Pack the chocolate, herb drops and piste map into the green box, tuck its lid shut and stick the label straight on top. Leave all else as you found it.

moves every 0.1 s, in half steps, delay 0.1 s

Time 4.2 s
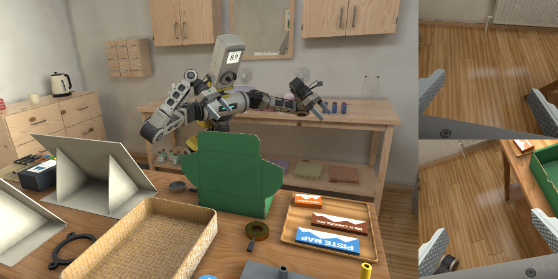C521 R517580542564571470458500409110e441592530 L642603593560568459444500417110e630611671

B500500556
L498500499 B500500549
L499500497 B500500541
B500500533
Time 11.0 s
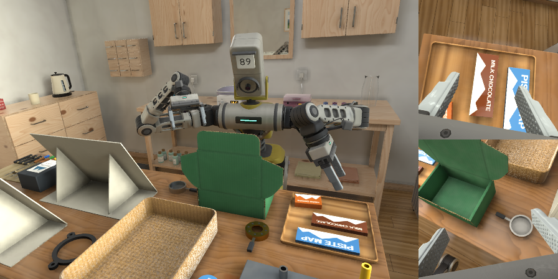C521 R476580507517571432403500475110e419592562 L588603427544587480459500409075e618572482

hold
hold
L500500500
L501508498
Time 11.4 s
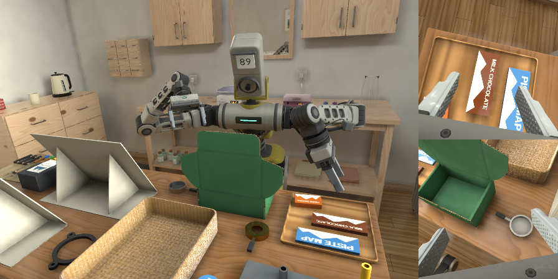C521 R476580507517571432403500475110e419593562 L588603427545588481461500408075e617571482

L509544496e514506503
L518582491e521508504
L521600490e523522503
L517600493e517534497
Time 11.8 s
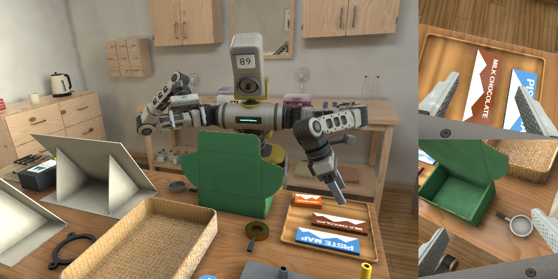C521 R476580507517571432403500475110e419593562 L591618425545587481461500408075e621574482

L511590496e513534497
L505572498
L500554500
L498538499
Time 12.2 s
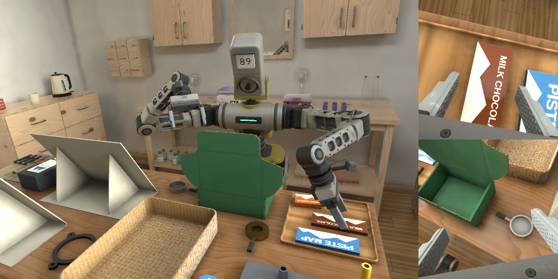C521 R476580507517571432403500475110e419593562 L592635424545587481460501408075e622581482

L500518500
hold
L500500500
L500500500500500500472
